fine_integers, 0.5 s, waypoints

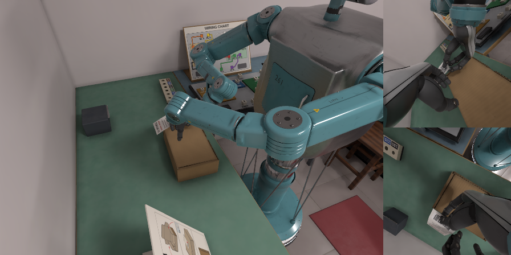R 461 -180 153, 92 -32 -24, -25 1 -97, 0, tips 15 42 123, 22 52 125, 2 50 125. L 498 -95 154, 0 0 -100, 8 100 0, 41, tips 15 -19 124, 21 -75 126, 4 -75 125. Base. Camera 682 481 728, -29 -68 -67, -93 37 1
46131,-17974,15342,-12438,16300,-13426,0,1536,4197,12345,2154,5152,12451,164,5000,12451,49780,-9514,15383,1196,31384,-18,4133,1515,-1880,12403,2134,-7500,12552,417,-7526,12529,0,0,0

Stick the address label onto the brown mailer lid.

42047,-12599,15315,-12569,16540,-13343,0,1790,7135,10824,1930,3174,11440,498,3852,11785,49688,-10929,14934,1156,31364,-14,4129,1527,-1876,12403,2131,-7623,12511,422,-7479,12524,-3,-8,4
